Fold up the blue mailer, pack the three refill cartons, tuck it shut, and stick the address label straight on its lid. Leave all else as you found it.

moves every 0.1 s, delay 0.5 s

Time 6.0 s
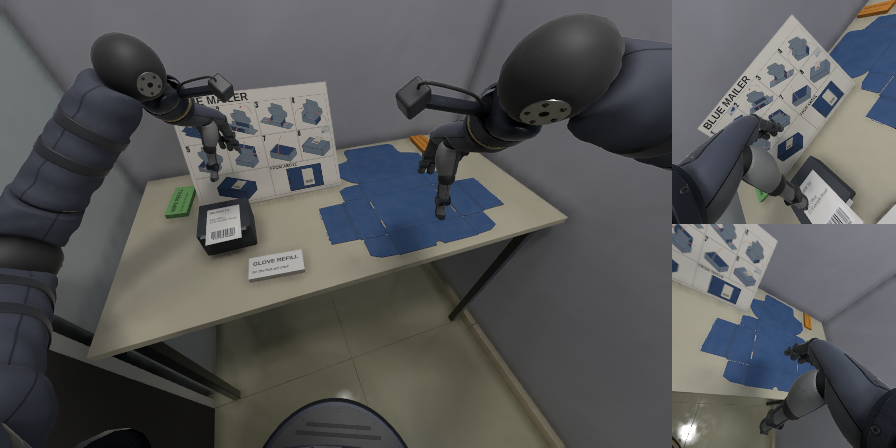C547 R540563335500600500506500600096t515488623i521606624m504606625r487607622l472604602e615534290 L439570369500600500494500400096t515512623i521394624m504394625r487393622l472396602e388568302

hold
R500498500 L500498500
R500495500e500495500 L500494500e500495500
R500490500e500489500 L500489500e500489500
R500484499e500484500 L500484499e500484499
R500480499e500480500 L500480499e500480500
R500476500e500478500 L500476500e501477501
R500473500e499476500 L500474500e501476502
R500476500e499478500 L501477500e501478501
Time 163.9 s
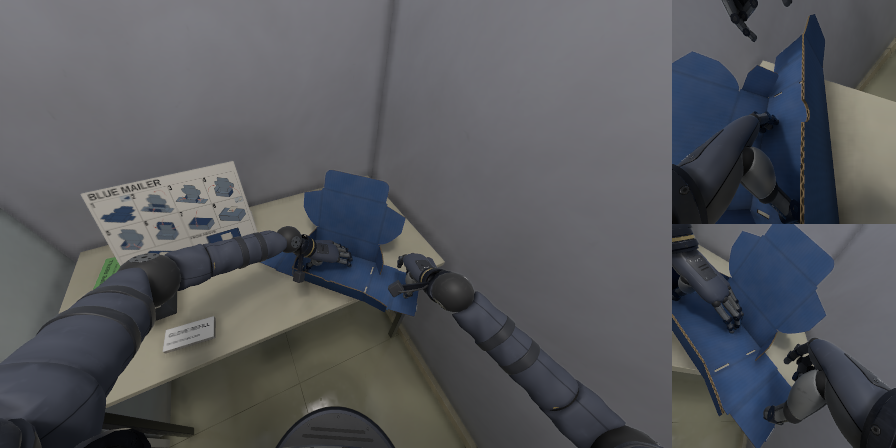C547 R546650341494598518499482598050t515502625i515589626m506544574r490540566l478539560e601620248 L493674367499598518401501487096t513526615i520380616m503380617r488380613l472383593e416593310

hold
Lt505498502i501501501
hold
R497503505499503500500 Li500501501
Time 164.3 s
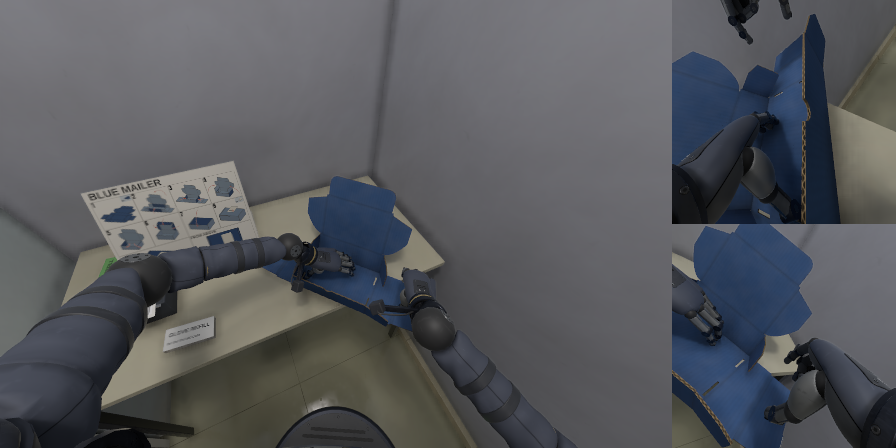C547 R545650334500595531523470593050t515503625i515591626m506544574r490540566l478539560e591627235 L494674360500598518400501492096t515526615i521380616m504380617r488380613l472383593e414592309

R493507511498507501500
R490512516497508501500
R490518517497507500500 Lt504497501
R492520514497504500500
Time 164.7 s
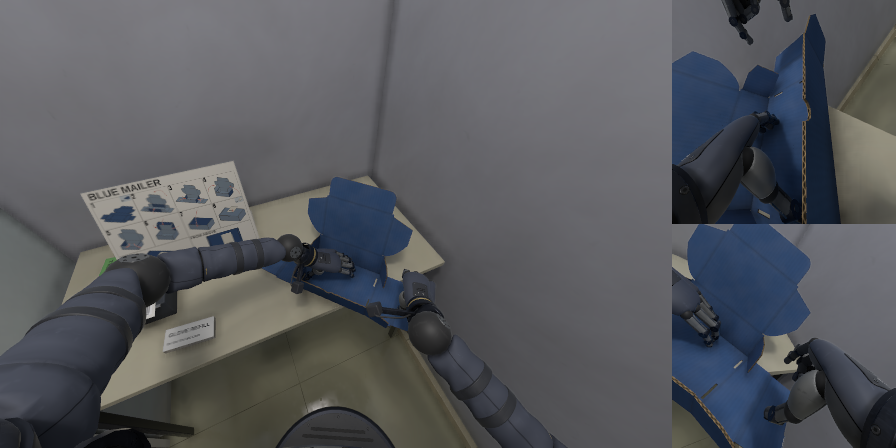C547 R545651333501595531525469592050t515503625i515591626m506544574r490540566l478539560e589627234 L495674359500598518400501492096t515526615i522381616m504380617r488380613l472383593e413592308

R494519511497501500500e493501511
R489511508495499500500 Lm501501500
R482503505492498501500
R477497504492498501500
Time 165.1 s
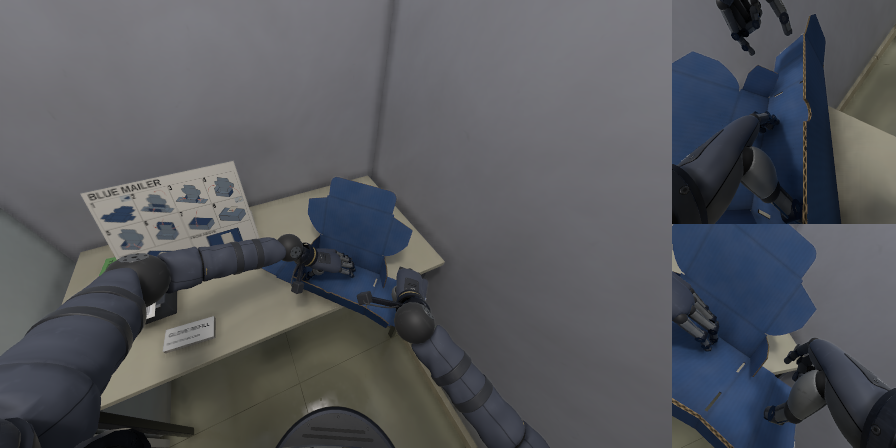C547 R542655338503596528534473590050t515503625i515591626m506544574r490540566l478539560e582630238 L495673359500598518400501492096t515527615i521381616m504380617r488380613l472383593e413592309

R476496504494499500500e486500520
R477497507e493498523 Li499501500
R480499511501500498500e496496524
R483502511503500497500e496496520
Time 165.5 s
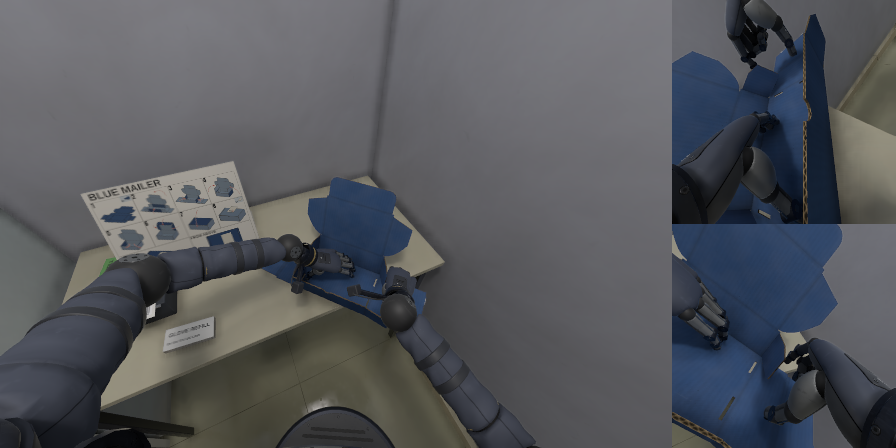C547 R537661342503598521535479591050t515503625i515591626m506544574r490540566l478539560e576632244 L494674359500598518400501492096t515526615i521381616m504380617r488380613l472383593e413592309

R487503509503500497500e496496515
R492503506e498498509 L499505497499500500500
hold
R500501501 Lm500501501
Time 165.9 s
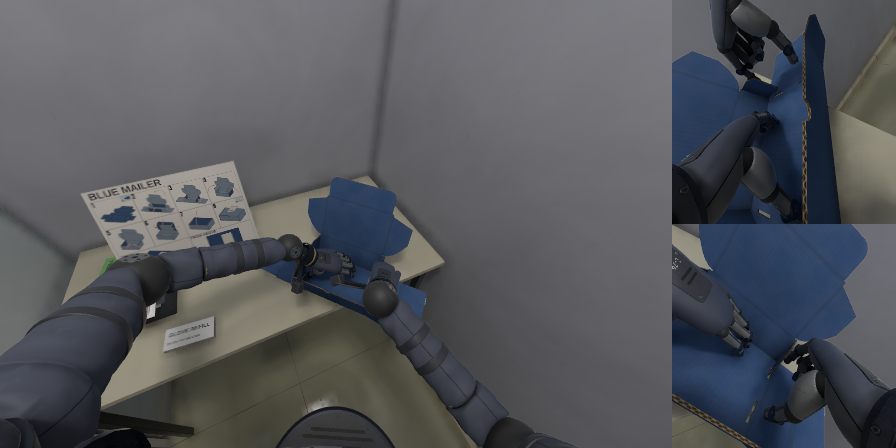C547 R527660345503599515534485593050t515503625i515591626m506544574r490540566l478539560e570632253 L495674359500598518400501492096t515526615i521381616m504380617r488380613l472383593e413592309

R501500500
R504499498499500501500 Li501500501
R507497494498500502500i501501500
R510497492498500502500e507501490
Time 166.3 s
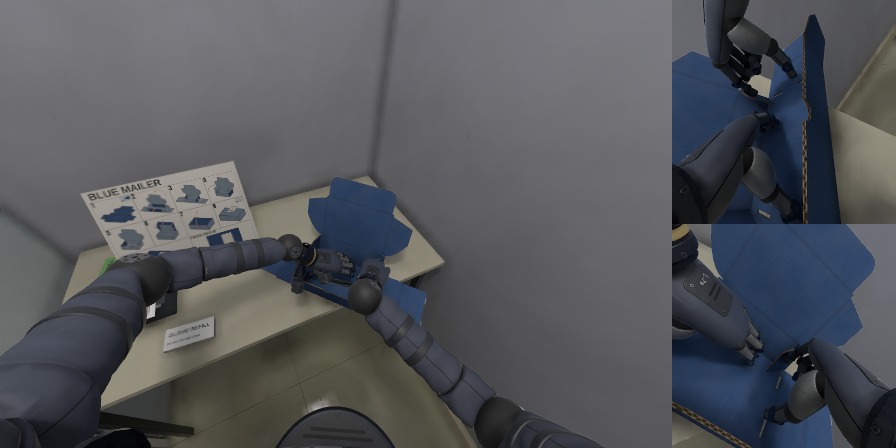C547 R523661348507598518533481592050t515503625i515591626m506544574r490540566l478539560e569630260 L495674359500598518400501492096t515526615i521381615m504380617r488380613l472383593e413592309

R512499492498500502500e506502488
R513500494498500502500
R513500494498500502500
R514499495500499501500 Lt504497501i501501500
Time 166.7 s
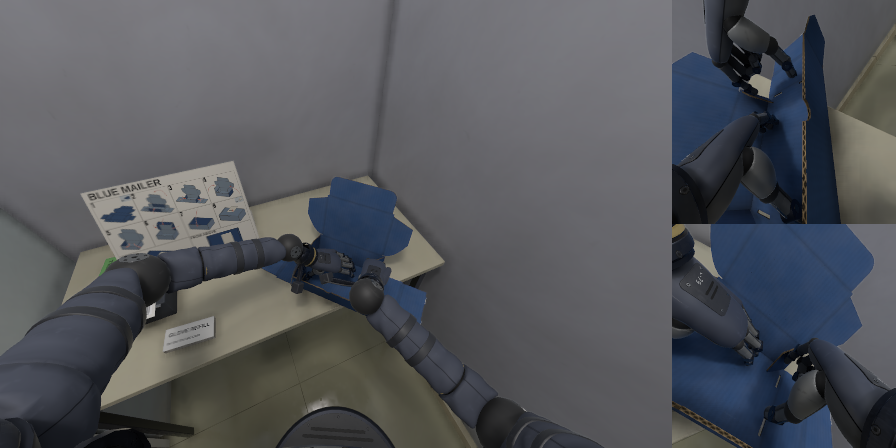C547 R524660347505598517533482592050t515503625i515591626m506544574r490540566l478539560e570630260 L495673359500598518400501492096t515526615i521380616m504380617r488380613l472383593e413592309

R515498497502499500500 Lm501500500
R514495498504500499500
R510491497505499499500 Li500501500
R500484495505497500500 Lt503498501m501501501
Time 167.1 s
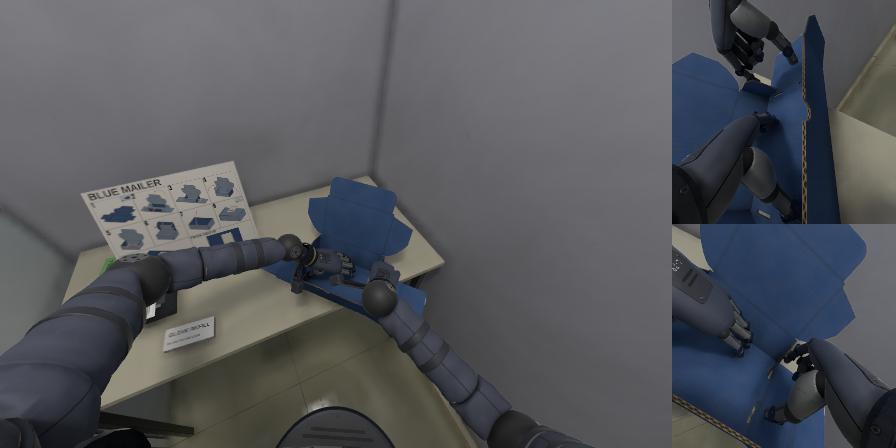C547 R529660344502599514534486593050t515503625i516591626m506544574r490540566l478539560e573631255 L495673359500598518400501492096t515526615i521380616m504380617r488380613l472383593e413592309

R489475493504494501500
R484474493504494502500
R486479495503495502500
R491488497
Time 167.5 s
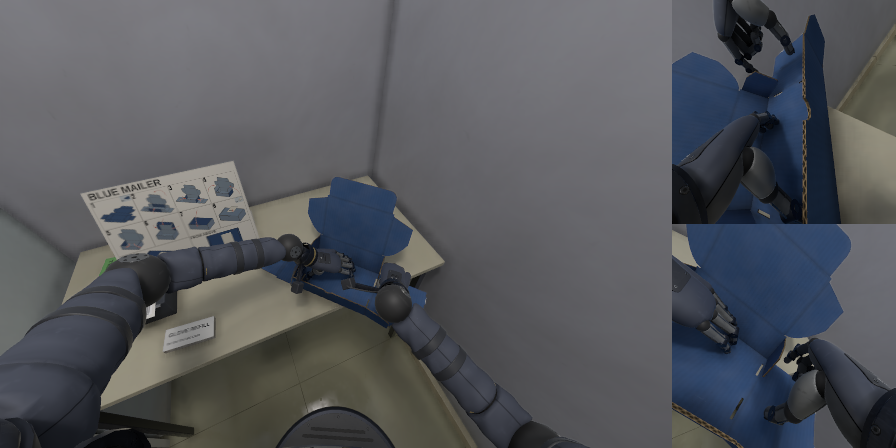C547 R535658342502598518533482593050t515503625i516591626m506544574r490540566l478539560e578630252 L494674359500598518400501492096t515525615i521380616m504380617r488380613l472383593e413592309

hold
hold
R499500491502499498500e506499493
R498500480505497496500e510499484
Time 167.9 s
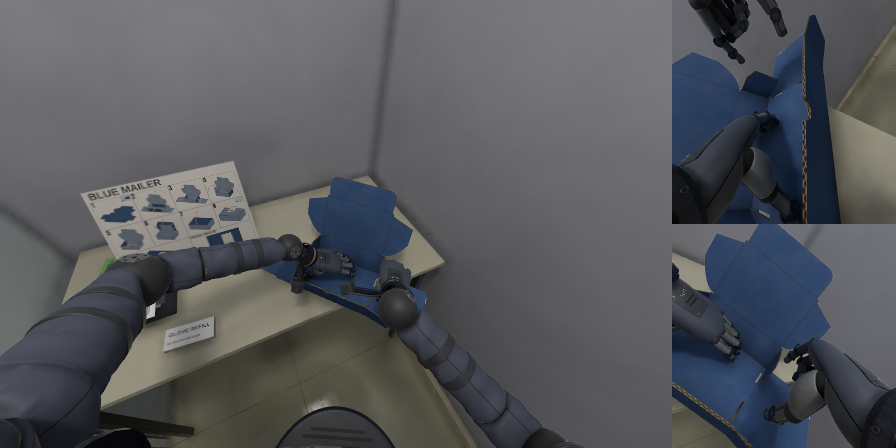C547 R530648339499597525526476594050t515503625i516591626m506544574r490540566l478539560e580630250 L495674359500598518400501492096t515526615i521381615m504380617r488380613l472383593e413592309

R496501468507496494500e511500474
R496504463507496493500e511499470
R496512470506497495500e509498473 Li500501501
R498521483504498497500e507498480 Lt503498502
